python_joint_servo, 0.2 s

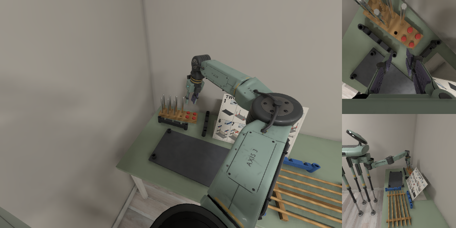R joints 30 111 -92 74 -70 82 5, 854 124 225, 15 13 -98, 64 -77 -1, 36. Torso joints 605. Base. Camera 236 29 624, 72 26 -64, 34 -94 0
arm.servo_j([0.515, 1.931, -1.604, 1.284, -1.227, 1.436, 0.088])
arm.gripper.move(0.036)
torso.move(0.605)
base.move(0.000, 0.000, 0.000)

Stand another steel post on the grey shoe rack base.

arm.servo_j([0.352, 1.919, -1.642, 1.126, -1.248, 1.446, 0.124])
